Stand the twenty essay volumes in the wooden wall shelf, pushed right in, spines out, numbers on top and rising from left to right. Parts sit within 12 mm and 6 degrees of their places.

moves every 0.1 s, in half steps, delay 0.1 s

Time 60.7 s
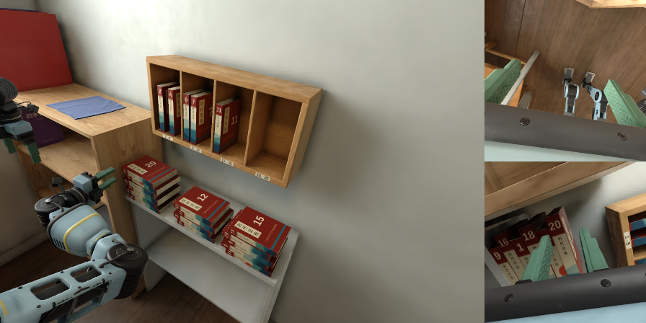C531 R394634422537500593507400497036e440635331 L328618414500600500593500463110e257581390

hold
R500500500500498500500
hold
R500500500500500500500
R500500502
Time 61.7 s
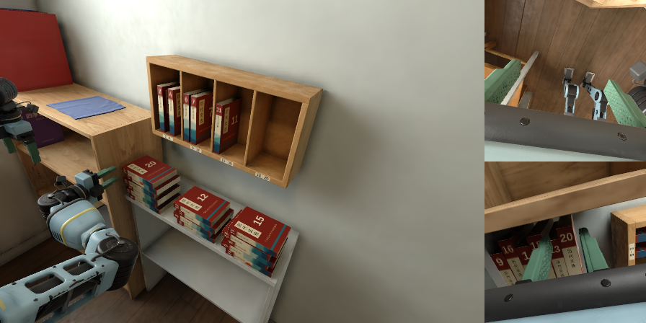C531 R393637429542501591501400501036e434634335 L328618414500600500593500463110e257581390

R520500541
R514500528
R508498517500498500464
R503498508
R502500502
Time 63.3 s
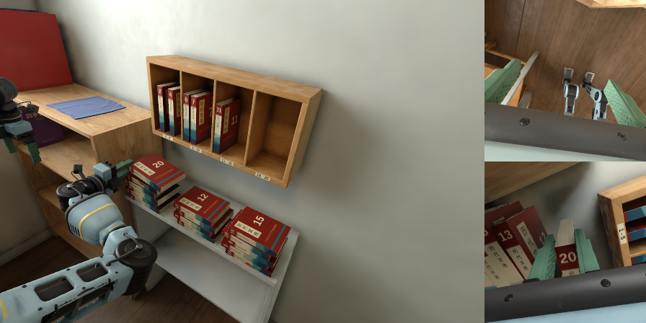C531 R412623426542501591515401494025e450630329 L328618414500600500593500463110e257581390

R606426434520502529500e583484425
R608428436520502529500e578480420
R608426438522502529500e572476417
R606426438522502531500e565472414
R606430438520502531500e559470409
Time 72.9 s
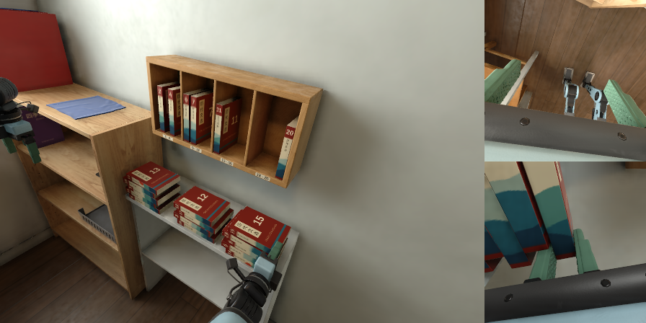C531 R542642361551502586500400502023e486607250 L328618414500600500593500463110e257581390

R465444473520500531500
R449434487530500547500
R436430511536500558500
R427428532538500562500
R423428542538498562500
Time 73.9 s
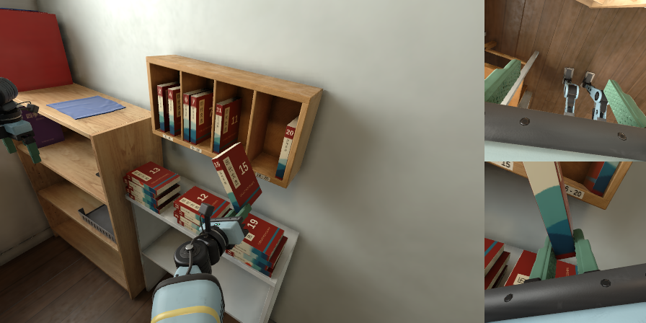C531 R511609369551502586575450457023e486596245 L328618414500600500593500463110e257581390

R419440545535498553500e508540562
R439452534527498540500
R458470522516498527500
R480482511510498514500
hold
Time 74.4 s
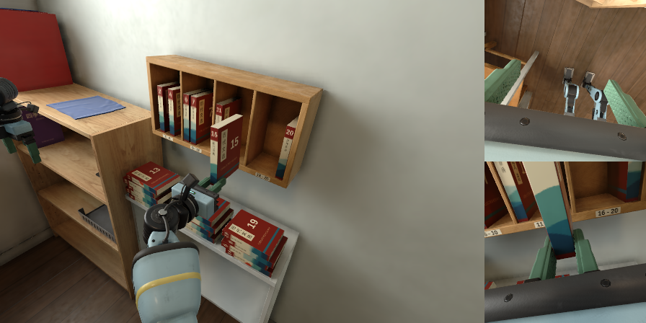C531 R493596380550502587587498450023e488606259 L328618414500600500593500463110e257581390

R500498500502500498500
hold
R498498500500502498500
hold
hold
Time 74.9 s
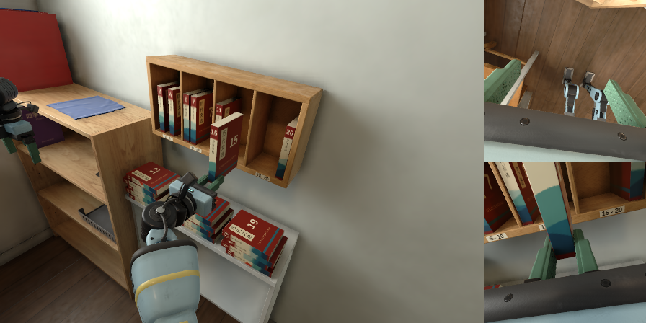C531 R492595380550501587587500450023e488607260 L328618414500600500593500463110e257581390

R512496518
R523496538
R534498559
R541498570
R543498571
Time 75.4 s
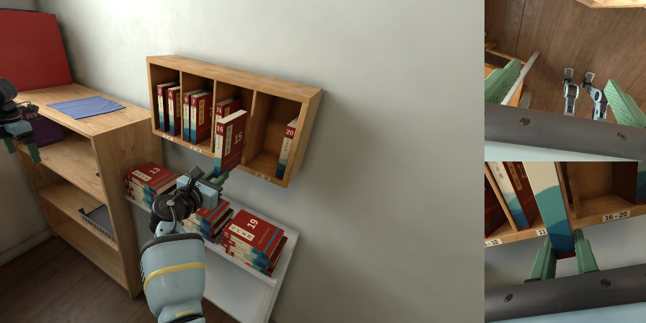C531 R496595387550502587587500450023e487610267 L328618414500600500593500463110e257581390

R542500560e492512557
R537500541e494504540
R529498522e497500522
R517502508
R510506503502502500514
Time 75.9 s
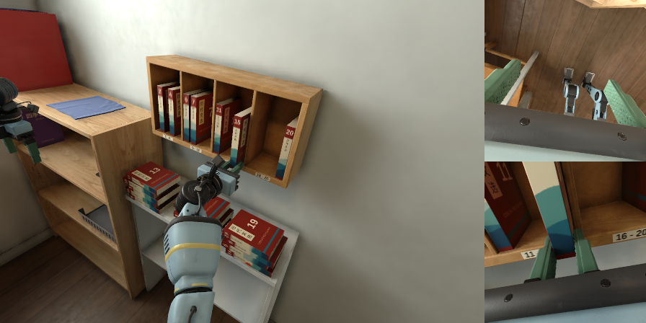C531 R507596401550502587587500450023e486614279 L328618414500600500593500463110e257581390

R504508501
hold
hold
R499500496
R485496478
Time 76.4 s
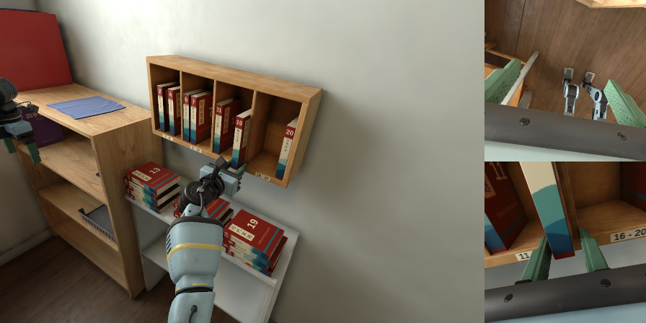C531 R508597402551501586586500449037e486614280 L328618414500600500593500463110e257581390

R471490460
R463480462
R462476481
R468476500
R478482515
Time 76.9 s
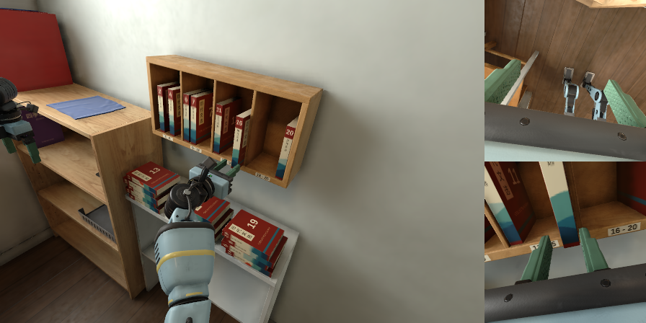C531 R501593395551501586586500449037e487613274 L328618413500600500593500463110e257581390

R500490530
R518496541
R526500544e495498534
R524500542
R518500531
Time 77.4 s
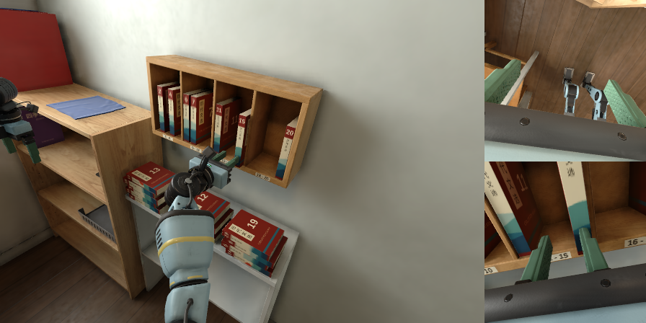C531 R501590403551501586586500449037e485613283 L328618413500600500593500463110e257581390

R512500518
R505500509
hold
hold
R495500489
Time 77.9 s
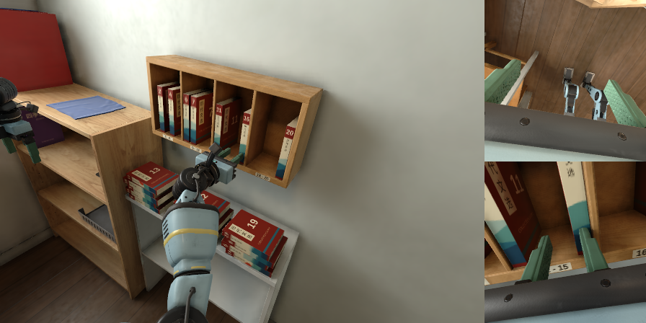C531 R504590407551501586586500449037e484613287 L328618413500600500593500463110e257581390

R484502473498498498500
R455504461494498487500
R427512457486500474500
R407538461476500456500
R400564464468500443500
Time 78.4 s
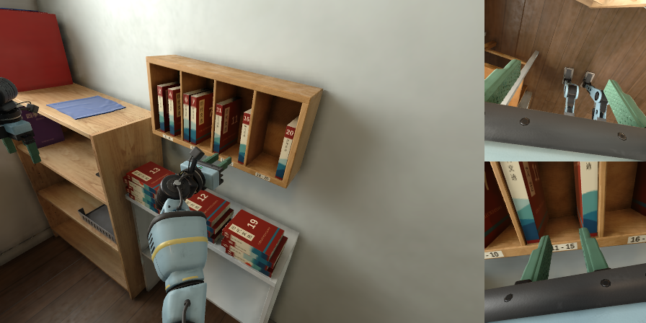C531 R492592399550500586585485450037e486613281 L328618413500600500593500463110e257581390

R401586470462500438500e497516495
R407594475462500436500e493520507
R412600482464500436500e487530518
R413606486464500436500e482540526
R420610493462500436500e477546533
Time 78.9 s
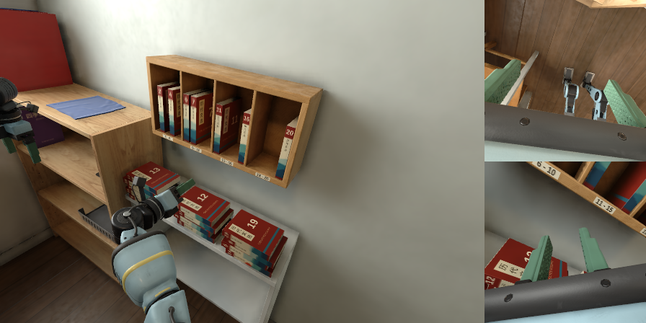C531 R467616392550500587559427466037e484618280 L328618413500600500593500463110e257581390

R425612500462500436500e472550539
R434610511464498440500e468548544
R443604518467498445500e467542546
R459582517476500456500
R474554513484500471500
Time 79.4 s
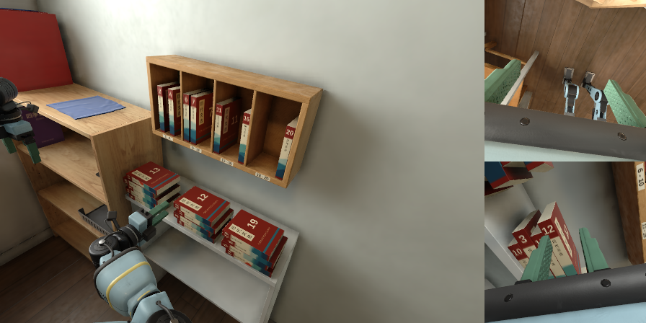C531 R449645393549500587510401495037e477631291 L328618414500600500593500463110e257581390

R489524507492500487500
R496508501
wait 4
R502500500
hold
R502502502
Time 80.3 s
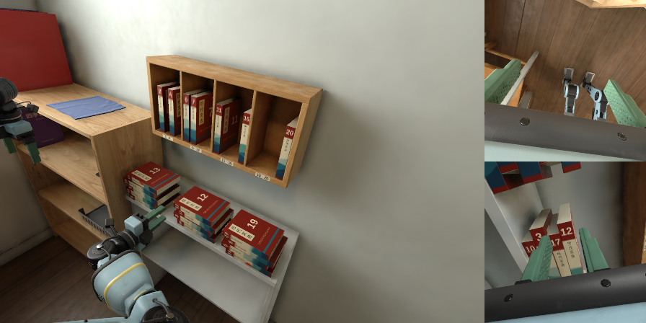C531 R447649395550500587501400500037e474634294 L328618414500600500593500463110e257581390

hold
R500500500
hold
R505498509
R513498526498500500500
R520498543
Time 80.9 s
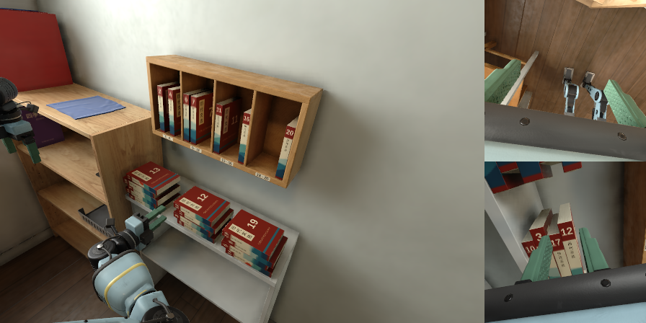C531 R447649395550500587501400500037e474634295 L328618413500600500593500463110e257581390

R527500552e494490525
R531500553e494488527
R528500548e493492523
R521500537500500500500e494496517
R513500522
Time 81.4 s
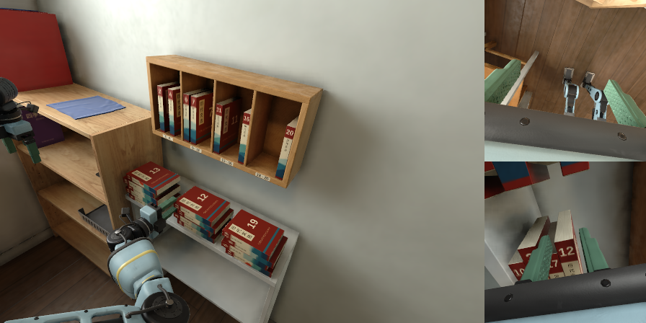C531 R454649408550501587500400501037e472632301 L328618414500600500593500463110e257581390

R505500511500500500463
hold
hold
hold
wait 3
R497488494
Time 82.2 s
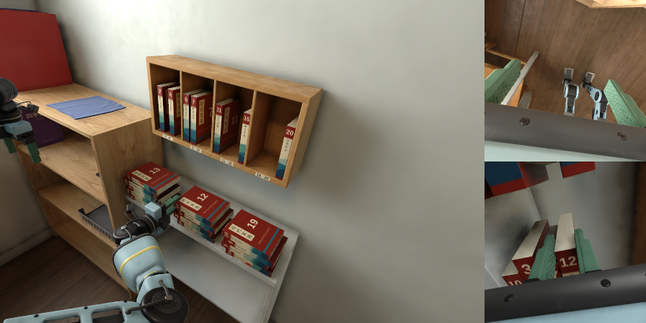C531 R456650412550501587500400501025e472632302 L328618414500600500593500463110e257581390

R496474485
R498450471505500507500
R502426460510500514500
R511400453518500527500e534464462
R519382454527500538500e534456460
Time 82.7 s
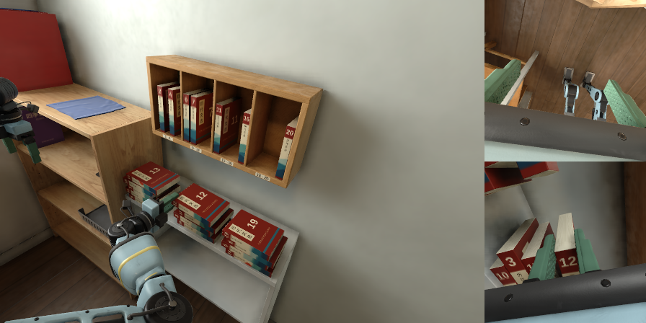C531 R455640406550502587508400498025e475629298 L328618414500600500593500463110e257581390

R530370462530500545500e532456460
R534368470532500549500e527458465
R538368475534502549500e522458475
R538368477534502549500e517460480
R540368477533500551500e515462482
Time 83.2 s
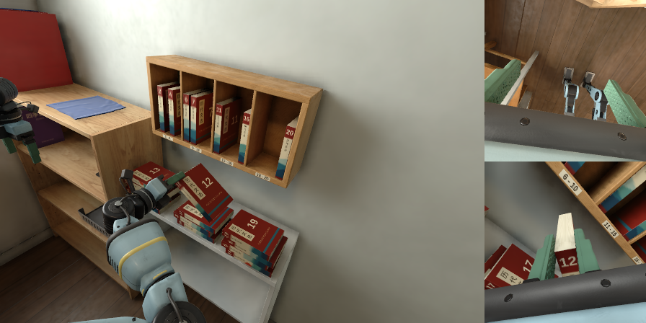C531 R463608396550502587550418473025e483617289 L328618414500600500593500463110e257581390

R540370477535500551500e512462488
R540370475535502553500e509464495
R538372477533502553500e505466505
R537374479533502551500e502470512
R535384481532502547500e499472518
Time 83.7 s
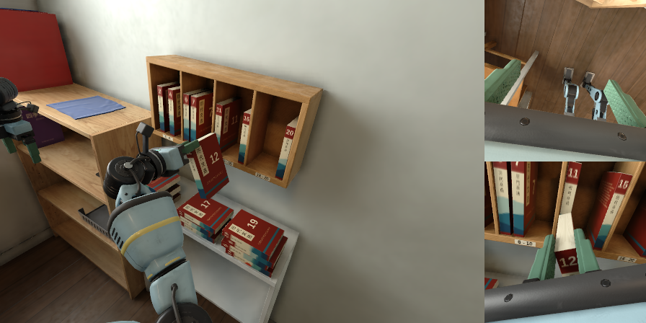C531 R474573390550502587582465454025e486607286 L328618414500600500593500463110e257581390

R527412484525500536500
R516442488517500525500
R509472495509502511500
R502488498
R500498500502500498500
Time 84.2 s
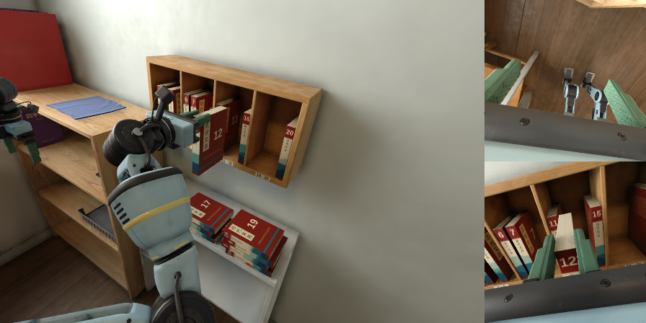C531 R480553387550502587587500450025e486602290 L328618414500600500593500463110e257581390

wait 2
R498498500
hold
R498498500502500498500
R496498499
hold
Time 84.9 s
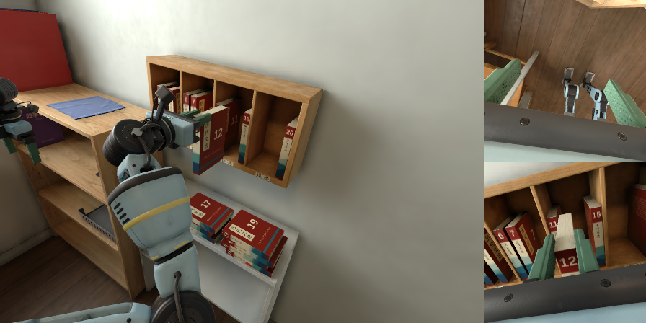C531 R480553387550501587587500450025e486602290 L328618414500600500593500463110e257581390

hold
hold
R512496516
R523496536500500500500
R534500557
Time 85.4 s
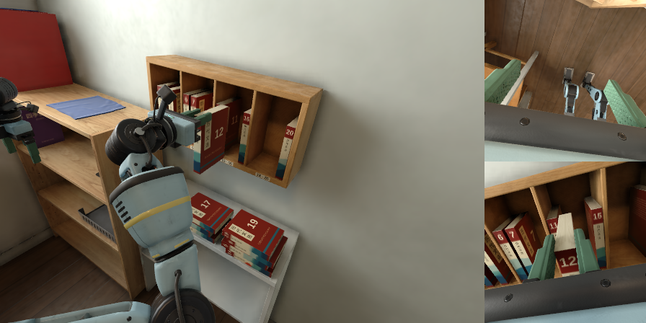C531 R481553389550501587587500450025e485602291 L328618413500600500593500463110e257581390

R539504568500500500500
R538506572e484498542
R533502569e484492540
R519498555502500500500
R507500539
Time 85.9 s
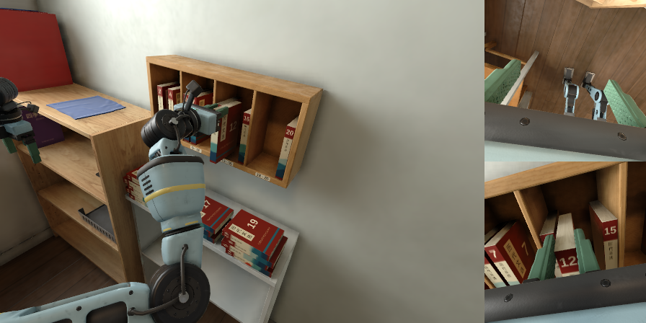C531 R491555407550502586586500450025e482602302 L328618414500600500593500463110e257581390

R501502520502500500500
R499508510502500502514
R497506504502500502511
R498504502
hold
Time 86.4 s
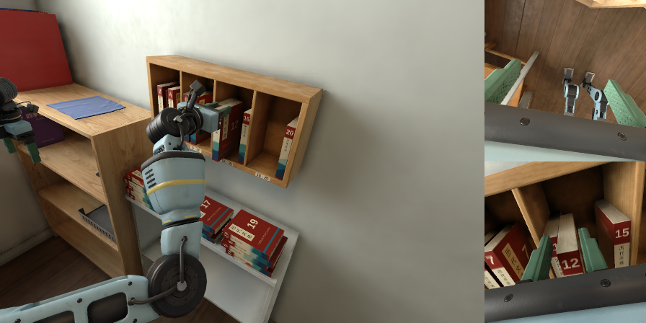C531 R491555412550502586586501450036e479602306 L328618413500600500593500463110e257581390

R499504496
R491508479
R483518461
R490532454502500498500
R504540458
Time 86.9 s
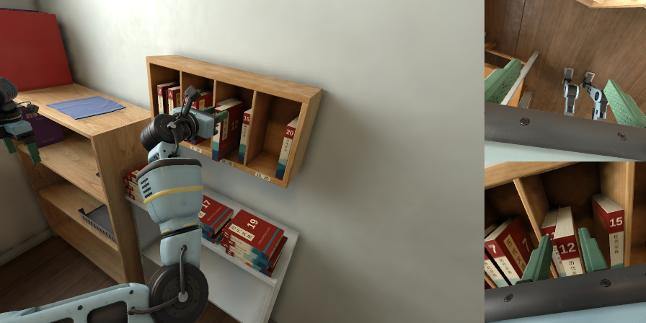C531 R488558406550502586586501450036e481604302 L328618414500600500593500463110e257581390

R516540474
R522532489
R522518513
R524506532e496496516
R522502542
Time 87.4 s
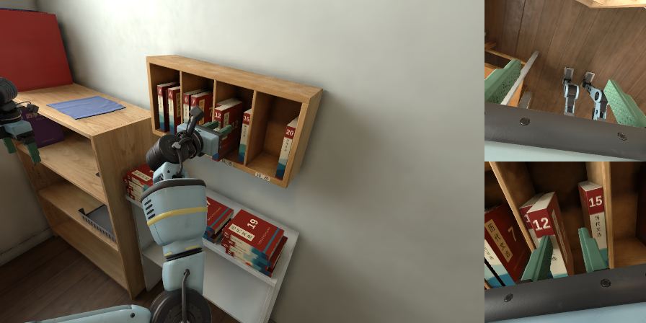C531 R493566403550501586586501450035e483609294 L328618413500600500593500463110e257581390

R522500542
R518500531
R511500520
R505500509
hold
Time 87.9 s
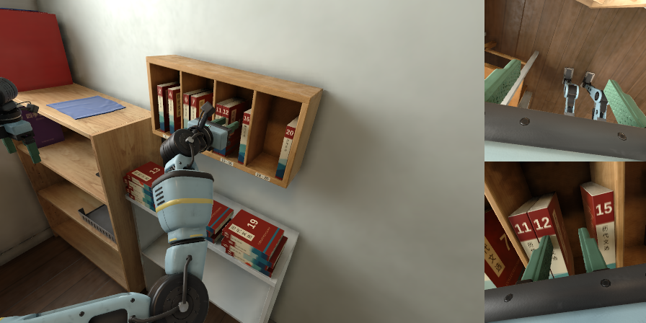C531 R497566411550501586586501450035e481608300 L328618413500600500593500463110e257581391

hold
R495500491
R487504476500500498500
R482526455497500492500
R482552443490500484500
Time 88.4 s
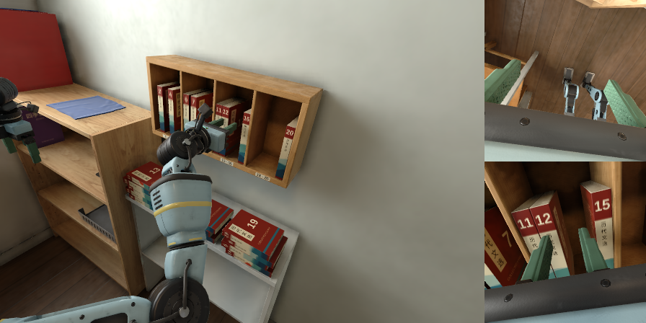C531 R495567408550500587587499450036e482609298 L328618414500600500593500463110e257581390

R485580435482500473500e523512408
R485598431477500460500e521506394
R488608430472500452500e515498391
R489610432469500449500
R493612434467500445500
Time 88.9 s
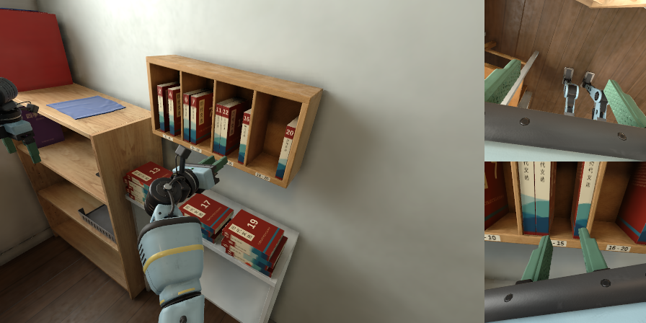C531 R492591389551500586580462453036e487611274 L328618414500600500593500463110e257581390

R494614439467500445500
R496616441465500445500
R498616445466500443500
R503616450466500441500
R506616458466500441500
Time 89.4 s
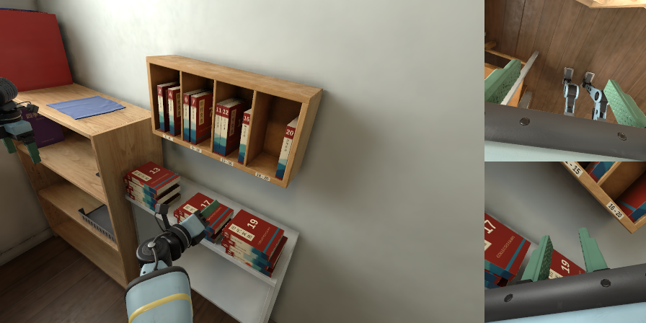C531 R490621373551501586547416473036e487608254 L328618413500600500593500463110e257581390

R512610469468502443500
R515600480469502449500e495524503
R514576490477500462500e497518508
R511548495486500474500
R506524497492500487500
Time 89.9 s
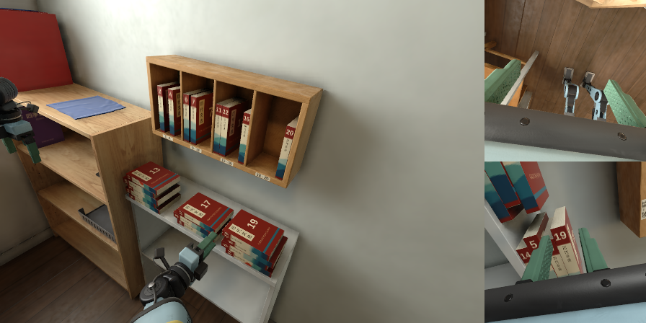C531 R493646367551500586504400498036e485613252 L328618414500600500593500463110e257581390

hold
R500500500
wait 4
R502500500
hold
hold
hold
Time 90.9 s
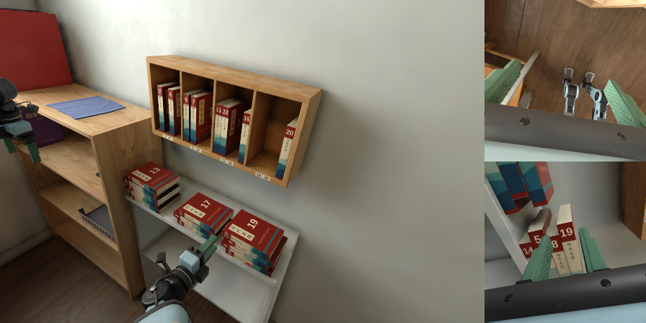C531 R494648367551501586501400500036e485614253 L328618414500600500593500463110e257581390

R508500515500502500500
R520500533
R528500546
R529498551
R528498548
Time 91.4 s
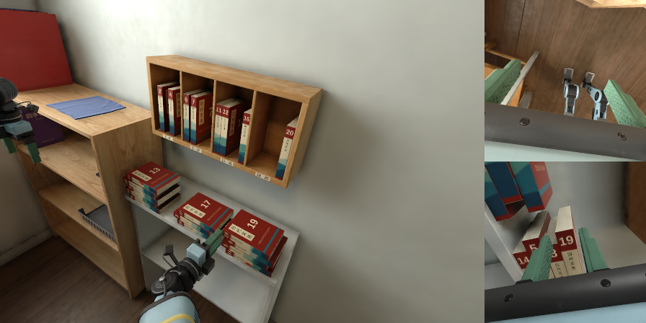C531 R499648374552500586500400500036e485617256 L328618414500600500593500463110e257581390

R524498542
R516500529
R510500516500500500464
hold
R502500502
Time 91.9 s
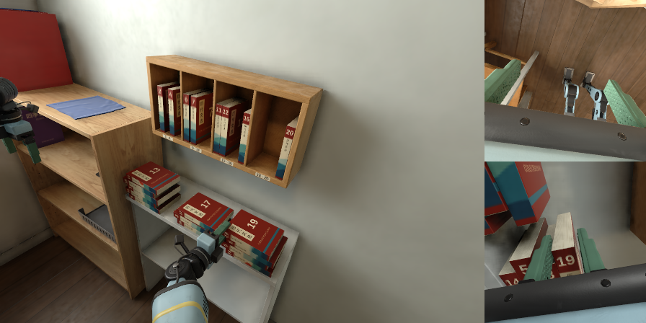C531 R503648382552501586500400500026e484621263 L328618414500600500593500463110e257581390

hold
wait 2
R497488494
R494474487500500502500
R498448484505500507500
R505422480512500514500
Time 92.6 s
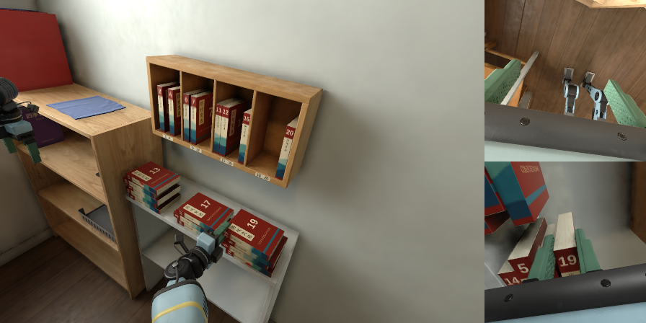C531 R503646381552502586503400501026e485620262 L328618414500600500593500463110e257581390

R509398477520500527500
R512380475527500538500
R512374475530500545500
R514372476532498547500
R515372478534500549500
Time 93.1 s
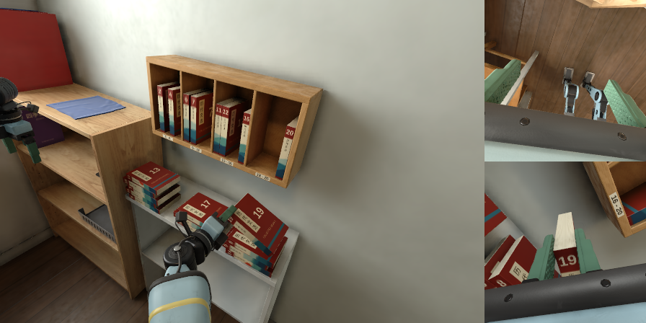C531 R505620375552503586534408482026e487606252 L328618414500600500593500463110e257581390

R515372480534500549500
R517372482534500549500
R521370483535500551500
R520372485535500551500
R520372487535500551500
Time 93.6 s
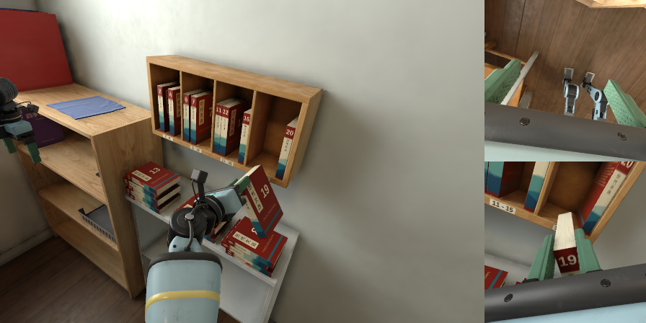C531 R510587370551502586572444459026e486594246 L328618414500600500593500463110e257581390

R520378489533502551500
R518388490532500547500e509506534
R513414492525500536500e508502529
R509444493517502521500e505500521
R504474499509500509500
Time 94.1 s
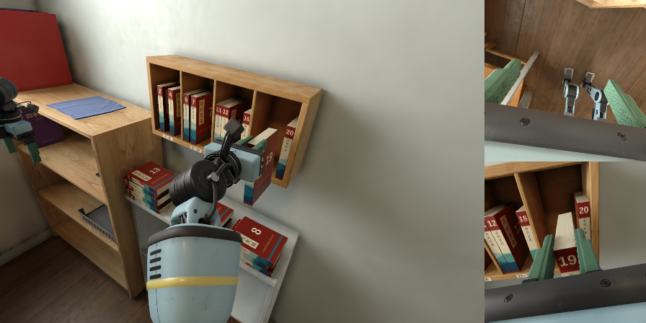C531 R515557367550502587587495450026e488594252 L328618414500600500593500463110e257581390

hold
hold
hold
R510496516500502500500
R522496533
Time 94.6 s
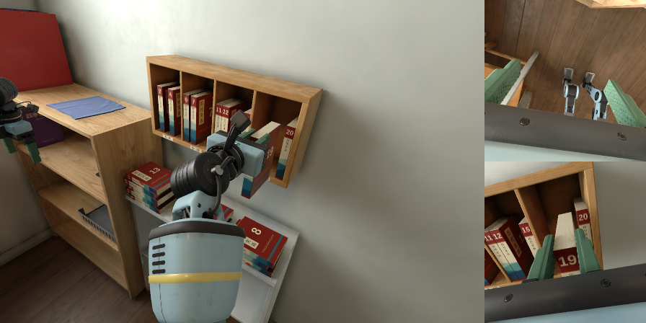C531 R515554367550501587587500450026e488594253 L328618414500600500593500463110e257581390

R530500557500500500500
R539502568
R543502571
R542502562
R536500545500500498500
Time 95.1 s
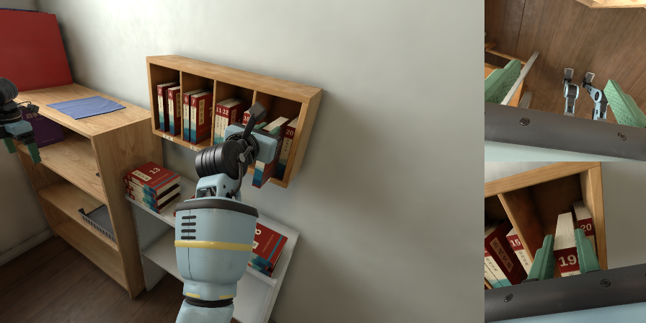C531 R524555381550503586586500450026e489599272 L328618414500600500593500463110e257581390

R531498527
R519502511
R510508503500500498515
R504506499500502498510
R504502499
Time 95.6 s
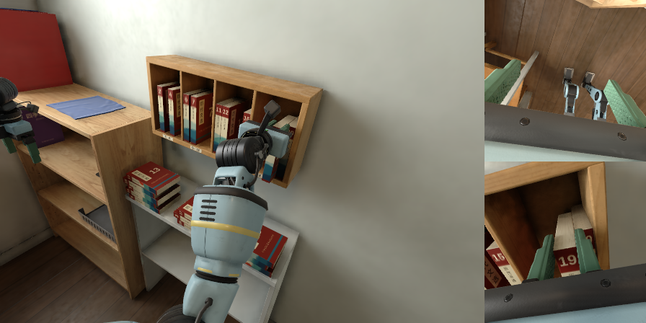C531 R531556389550503587587499450026e488599280 L328618414500600500593500463110e257581390

hold
R498504500
R484510482
R473518464502500500500
R467530465e504506442
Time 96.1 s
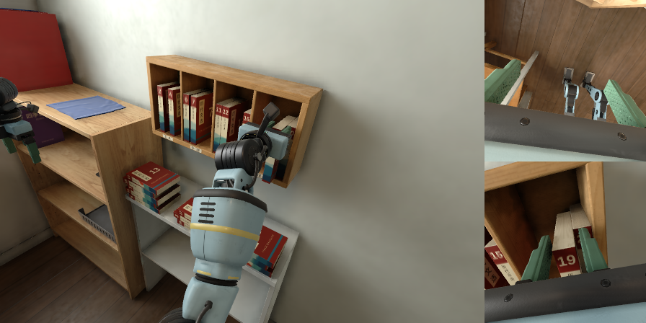C531 R530557387550502586586499450036e488600278 L328618414500600500593500463110e257581390

R462538481504500501500e501508450
R468538500
R480532515
R500518528
R515506538
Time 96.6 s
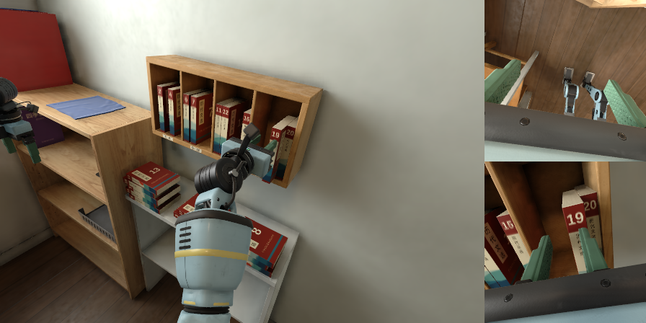C531 R522565383551500586586500449036e489603269 L328618413500600500593500463110e257581390

R524500542
R525500540
R518500531
R511500520
hold
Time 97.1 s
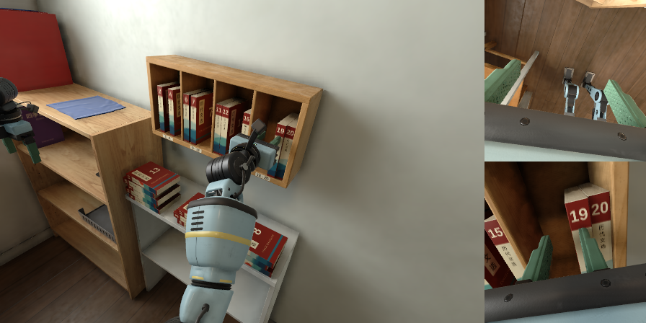C531 R527566393551500586586500449036e488604280 L328618414500600500593500463110e257581390

R502500502
hold
hold
R493500489
R486506474498500498500
R485528451495500493500
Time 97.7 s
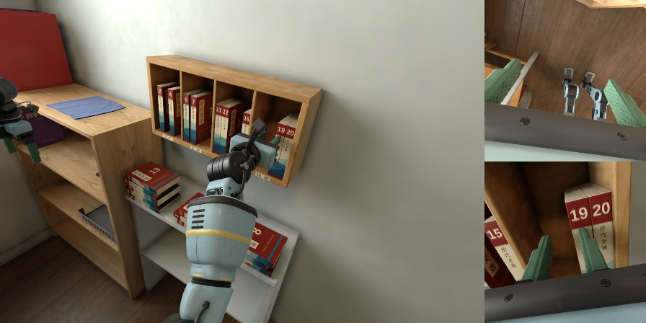C531 R526566392551500586586500449036e487605280 L328618414500600500593500463110e257581390

R489556438492500485500
R496584429484500471500
R498604427477500462500
R500602431474500458500
R498598439474500458500
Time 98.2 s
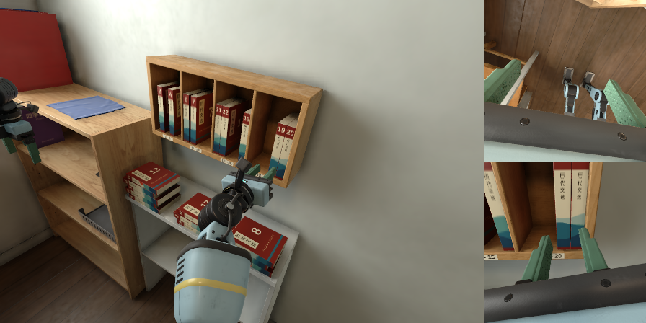C531 R525586375551500586583474450036e488602255 L328618413500600500593500463110e257581390

R500596443474500458500
R502600444474498458500e488446458
R506600442472500456500
R511606439470500451500
R513618439467500445500
